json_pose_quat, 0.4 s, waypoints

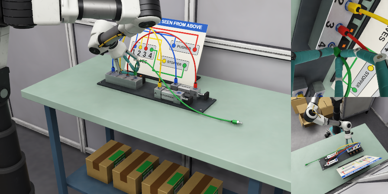R 639 -212 95, 59 -15 -79, 77 -18 61, 12, tips 0 -20 199, 8 4 199, -8 3 199. Base. Camera -763 -1052 759, 78 44 -44, 48 -88 -3
{"arm": {"position": [0.639, -0.212, 0.095], "rotation": [0.257, 0.744, 0.585, 0.197], "gripper": 0.012, "thumb": [0.000, -0.020, 0.199], "index": [0.008, 0.004, 0.199], "middle": [-0.008, 0.003, 0.199]}, "base": [0.000, 0.000, 0.000]}

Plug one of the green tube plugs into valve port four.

{"arm": {"position": [0.639, -0.212, 0.093], "rotation": [0.247, 0.747, 0.587, 0.189], "gripper": 0.000, "thumb": [0.000, -0.019, 0.199], "index": [-0.004, 0.001, 0.195], "middle": [0.005, 0.000, 0.194]}}
